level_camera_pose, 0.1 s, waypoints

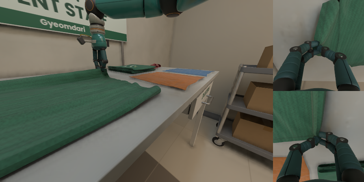R -170 52 459, -2 100 2, -69 -3 72, 0, tips 0 -5 141, 12 8 144, -12 8 145. L -594 9 183, 0 100 0, 69 0 -72, 0, tips 0 3 142, 12 -8 145, -12 -1 143. Base. Head -34 20. Camera 900, 0 34 94, 100 0 0
R458513365498600502431497572000t500500500i500500500m500500500 L352502296500600500569500428000t500500500i500500500m500500500 B500500500 E500500

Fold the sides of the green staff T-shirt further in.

R459510363495600505431493572000t500516491i500486493m500485493 L357493291500600500568500427000t500483490i500518492m500510495 E504502
